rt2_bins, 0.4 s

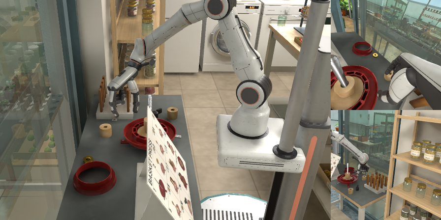R 589 -50 113, -17 25 -95, 83 55 -1, 42, tips 21 23 176, 22 109 178, 9 62 105, -14 57 94, -30 55 85. Base. Camera 306 1253 870, 7 -87 -49, -100 -10 2

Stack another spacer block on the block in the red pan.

0 183 146 104 121 124 127 177 128 128 128 128 128 128 128 128 128 128 128 128 128 128 128 128 128 128
